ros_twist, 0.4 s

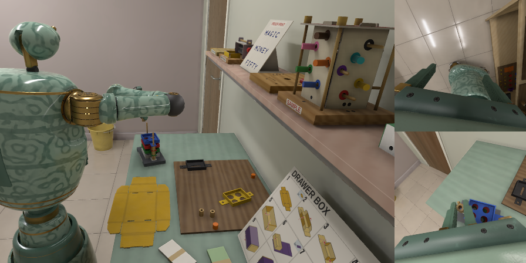R 488 -183 1004, 68 -20 -70, -28 -96 0, 15. L 371 179 725, 0 0 -100, 0 -100 0, 110. Base. Camera -586 -897 1482, 85 34 -40, 38 -92 4

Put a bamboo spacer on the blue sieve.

right_twist: {linear: {x: 0.004, y: 0.015, z: -0.022}, angular: {x: -0.01, y: 0.01, z: 0.05}}
right_gripper: {position: 0.000}
left_twist: {linear: {x: 0.000, y: 0.000, z: 0.000}, angular: {x: 0.00, y: 0.00, z: 0.00}}
left_gripper: {position: 0.110}
cmd_vel: {linear: {x: 0.000, y: 0.000}, angular: {z: 0.000}}
